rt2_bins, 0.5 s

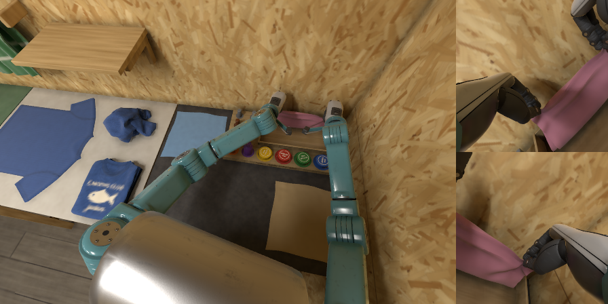R 803 -127 107, 46 2 -89, 89 4 46, 0, tips 14 37 124, 21 46 124, 3 44 124. L 772 61 109, 47 2 -88, -88 -4 -47, 0, tips 15 -36 123, 21 -45 124, 7 -44 124. Base. Camera 186 -28 781, 41 25 -88, 42 -90 -6

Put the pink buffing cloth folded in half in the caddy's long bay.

0 107 124 108 127 145 119 255 128 128 128 128 128 128 128 128 128 106 122 109 128 145 118 255 128 128 128 128 128 128 128 128 128 128 128 128
